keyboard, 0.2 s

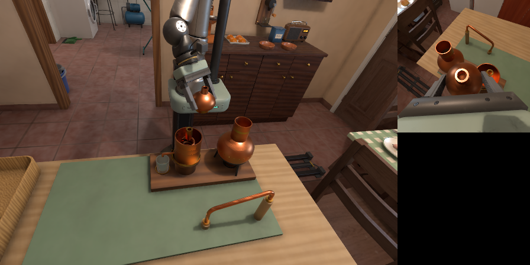R 53 346 542, 47 77 -44, -69 0 -73, 83. Camera 1429, 7 66 75, 99 -11 0

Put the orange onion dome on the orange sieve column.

> d45 r13 s5 q2 x11
